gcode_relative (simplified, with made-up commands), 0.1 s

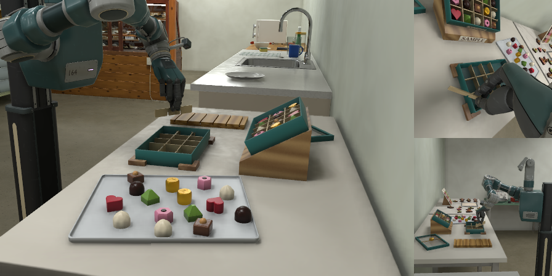R 397 78 96, 0 1 -100, 85 -53 0, 0, tips 14 37 125, 23 50 126, 6 53 125, -10 40 62, -22 40 57. Base. Camera 992 -927 352, -42 86 -29, 90 44 3

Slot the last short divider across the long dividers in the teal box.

G91 G1 X8.0 Y-16.0 Z0.4 A0.2 B0.0 C-3.9 S0.0
